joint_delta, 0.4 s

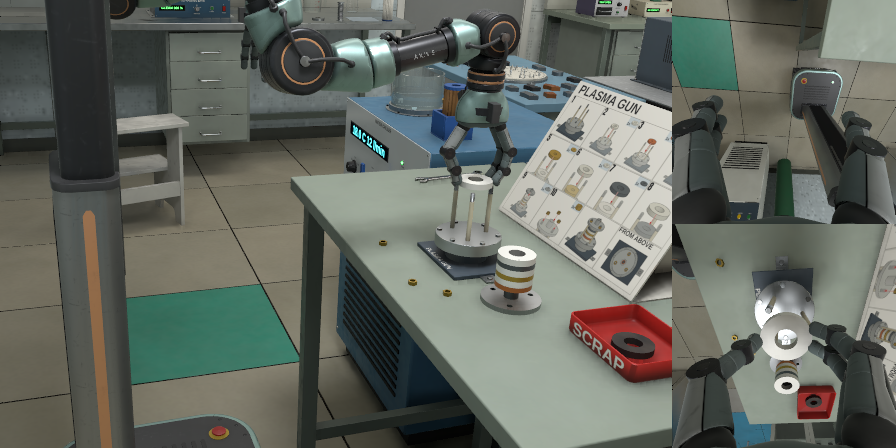R joints 16 11 87 11 -102 1, 501 -306 155, 0 0 -100, 100 -2 0, 50, tips 0 -32 145, 12 34 146, -12 35 146. L joints -23 31 139 30 -110 114, 276 290 225, 0 0 -100, 0 -100 0, 126, tips 0 75 145, 12 -74 147, -12 -74 147. Torso joints 945. Base. Camera -148 -1393 554, 32 87 -37, 94 -33 4

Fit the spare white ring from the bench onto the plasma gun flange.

R493493487489525498485t500521494i500482496m500481496 B500500500
